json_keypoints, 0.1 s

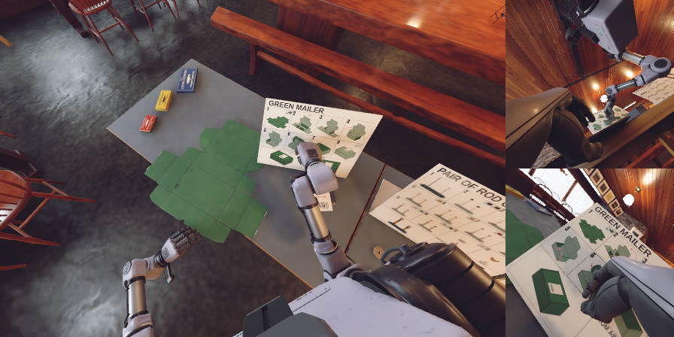R 410 -332 912, 26 -17 -95, 90 -31 30, 4, tips 15 37 124, 21 57 125, 5 57 126, -12 57 121, -30 58 109. L 297 187 805, 17 -93 -31, -6 30 -95, 36, tips 15 -21 124, 23 -72 125, 5 -72 125, -13 -73 122, -34 -73 109. Base. Head -25 68. Camera 211 -24 1551, 33 -16 -93, -42 -91 0
{"right": {"points": [379.1, -311.2, 1025.6, 399.2, -328.0, 907.8, 421.2, -335.5, 915.2], "thumb": [14.8, 37.3, 124.4], "index": [21.3, 56.7, 125.2], "middle": [5.0, 56.6, 125.6], "ring": [-11.7, 57.1, 121.3], "little": [-30.4, 58.0, 109.3]}, "left": {"points": [276.2, 299.5, 842.6, 295.4, 195.8, 778.8, 298.7, 178.8, 832.0], "thumb": [15.2, -21.4, 124.1], "index": [22.7, -72.1, 125.4], "middle": [5.0, -72.4, 125.4], "ring": [-13.1, -73.1, 121.6], "little": [-33.5, -73.2, 109.3]}, "base": [0.0, 0.0, 0.000], "head": [-0.438, 1.194]}

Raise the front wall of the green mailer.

{"right": {"points": [386.7, -316.8, 1015.8, 407.0, -333.6, 898.1, 429.0, -341.1, 905.5], "thumb": [14.7, 37.3, 124.4], "index": [21.0, 57.0, 125.6], "middle": [5.0, 56.5, 125.6], "ring": [-11.3, 57.4, 121.8], "little": [-30.1, 58.1, 109.3]}, "left": {"points": [282.7, 277.8, 840.7, 302.4, 174.2, 776.8, 305.8, 157.1, 830.4], "thumb": [15.3, -21.4, 124.1], "index": [22.4, -71.8, 125.3], "middle": [5.0, -71.8, 125.1], "ring": [-13.4, -73.1, 121.6], "little": [-33.9, -73.2, 109.3]}, "base": [0.0, 0.1, 0.000], "head": [-0.439, 1.194]}
